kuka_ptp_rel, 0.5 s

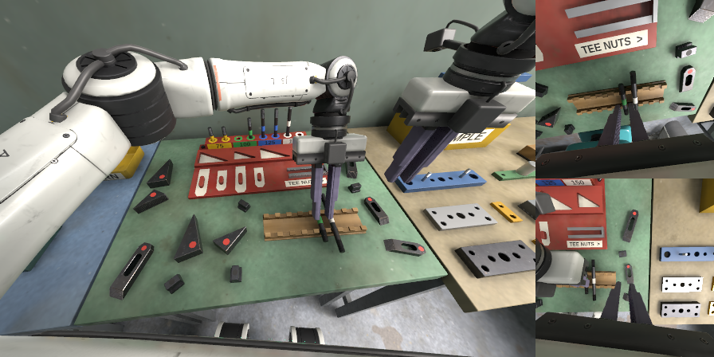R joints 136 50 -119 111 -61 89 -128, 400 -240 141, 0 0 -100, 0 -100 0, 18. L joints 100 -8 -100 61 -49 93 -106, 364 -106 51, -47 -6 -88, 13 -99 0, 18. Torso joints 276. Base. Head 3 48. Camera 149 4 394, 67 3 -74, 5 -100 0

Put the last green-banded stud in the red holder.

L: PTP_REL {A1 -1.23, A2 0.02, A3 -0.61, A4 0.28, A5 -0.79, A6 -1.26, A7 0.16}
